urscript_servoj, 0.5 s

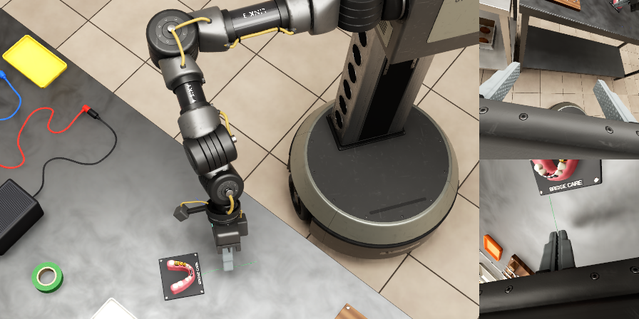R joints 100 95 -108 106 -52 -12 12, 441 -631 43, 51 -7 -86, -85 8 -52, 1. L joints 81 42 -62 120 -61 4 -72, 505 74 216, 19 -76 -62, -90 -39 20, 110. Torso joints 748. Camera 934 -780 1578, -42 14 -90, 27 96 2
servoj([1.7434, 1.6668, -1.8926, 1.8502, -0.9043, -0.2149, 0.2078]) # right
rq_move(252) # right
servoj([1.4157, 0.7275, -1.0741, 2.0903, -1.0679, 0.0634, -1.2530]) # left
rq_move(0) # left
set_torso([0.748])

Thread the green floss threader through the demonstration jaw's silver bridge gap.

servoj([1.7369, 1.6740, -1.8955, 1.8579, -0.8866, -0.2411, 0.2634]) # right
rq_move(243) # right
servoj([1.4159, 0.7274, -1.0740, 2.0913, -1.0680, 0.0628, -1.2520]) # left
